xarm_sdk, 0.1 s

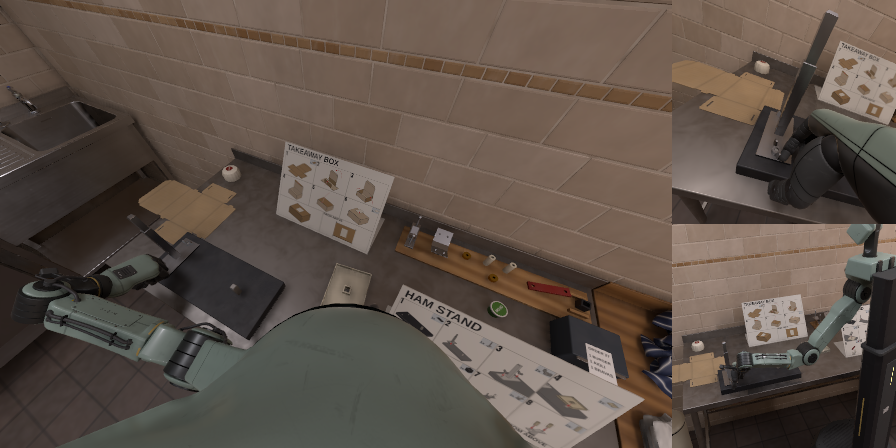R 343 621 65, 15 23 -96, 85 -53 1, 20, tips 19 25 149, 22 76 148, 8 52 89, -13 49 80. Base. Head 6 53. Camera 105 5 743, 60 6 -80, 10 -100 0
arm.set_servo_cartesian([343.4, 621.4, 65.2, 179.6, -15.7, 58.1])
arm.set_gripper_position(151)
arm.move_thumb(19.1, 24.7, 148.5)
arm.move_index(22.3, 76.3, 148.2)
arm.move_middle(8.2, 52.2, 89.5)
arm.move_ring(-13.3, 48.7, 79.7)
base.move(0.0, 0.0, 0.0)
head.move(5.7, 53.0)

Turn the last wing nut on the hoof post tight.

arm.set_servo_cartesian([340.9, 625.5, 83.1, 179.7, -16.1, 59.1])
arm.set_gripper_position(86)
arm.move_thumb(19.2, 23.7, 148.5)
arm.move_index(24.3, 59.3, 142.2)
arm.move_middle(8.2, 52.2, 89.6)
arm.move_ring(-13.3, 48.7, 79.8)
base.move(-0.1, 0.0, 0.1)
